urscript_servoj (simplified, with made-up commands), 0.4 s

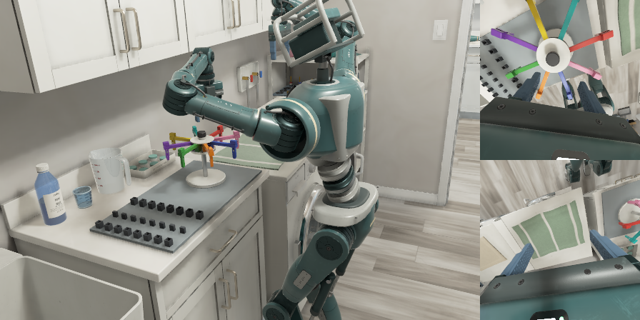R joints 164 53 -127 91 -49 116 -146, 346 -331 418, 0 0 -100, 0 100 0, 110. L joints 113 29 -87 97 112 -101 -139, 421 90 265, 0 0 -100, -51 -86 0, 74. Torso joints 420. Base. Camera -471 1254 680, 51 -77 -37, -85 -53 -6
right: servoj([2.8566, 0.9197, -2.2079, 1.5895, -0.8555, 2.0213, -2.5492])
right: rq_move(0)
left: servoj([1.9783, 0.5053, -1.5163, 1.6966, 1.9595, -1.7660, -2.4317])
left: rq_move(84)
set_torso([0.420])
set_base([0.000, 0.000, 0.0000])

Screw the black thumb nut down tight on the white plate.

right: servoj([2.8559, 0.9204, -2.2083, 1.5910, -0.8562, 2.0197, -2.5491])
left: servoj([2.0468, 0.5218, -1.4539, 2.0127, 2.0993, -1.6995, -2.1214])
left: rq_move(82)
